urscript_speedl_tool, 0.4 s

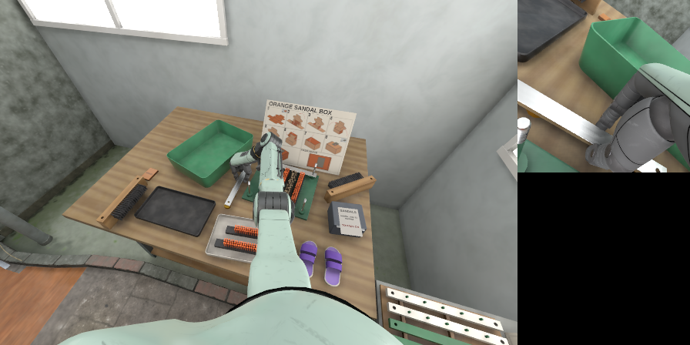R -91 757 649, -8 99 -7, -95 -5 32, 14, tips 20 29 149, 21 71 152, 8 55 76, -13 52 68. Base. Head 28 48. Camera 784, 0 74 67, 100 0 0

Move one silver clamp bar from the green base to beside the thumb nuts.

speedl(in_tool([0.000, 0.000, 0.000, 0.00, 0.00, 0.00]), a=5)
rq_move(205)
set_thumb([0.000, -0.018, -0.001])
set_index([-0.005, 0.031, -0.007])
set_middle([0.000, -0.003, 0.015])
set_ring([0.000, -0.004, 0.011])
set_base([0.000, 0.000, 0.000])
set_head([0.00, 0.00])
